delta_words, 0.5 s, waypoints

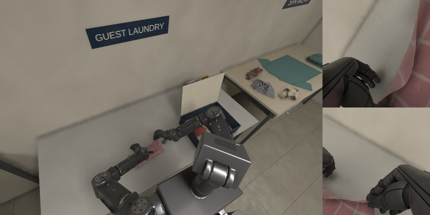R 2 1022 532, -34 93 -12, -63 -13 76, 0, tips 11 36 105, 19 42 105, 3 43 107, -11 39 102, -23 40 92. L -139 1098 463, -21 98 -2, 42 7 -90, 40, tips 13 -13 105, 18 -66 105, 3 -66 105, -10 -66 102, -24 -67 92. Base. Camera 1116, 4 77 64, 100 -5 0

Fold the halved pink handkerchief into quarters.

R right 0t503514495i498493497m501494497r500500500l500500500 L left 19 near 13 ccw 1 open 1t500500500i500500500m500500500r500500500l500500500 B500500500
